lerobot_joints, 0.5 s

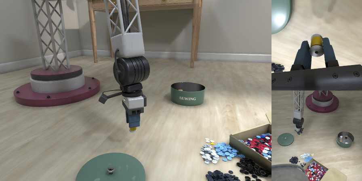R joints 31 75 29 64 -1 12 -68, 729 -424 99, 0 -1 -100, -62 79 -1, 27. Camera 964 -984 419, -35 88 -32, 93 36 -2
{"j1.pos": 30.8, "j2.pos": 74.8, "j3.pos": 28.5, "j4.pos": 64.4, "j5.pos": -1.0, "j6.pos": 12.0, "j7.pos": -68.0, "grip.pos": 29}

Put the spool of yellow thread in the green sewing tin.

{"j1.pos": 24.1, "j2.pos": 67.6, "j3.pos": 31.0, "j4.pos": 71.0, "j5.pos": 0.3, "j6.pos": 10.2, "j7.pos": -76.3, "grip.pos": 22}
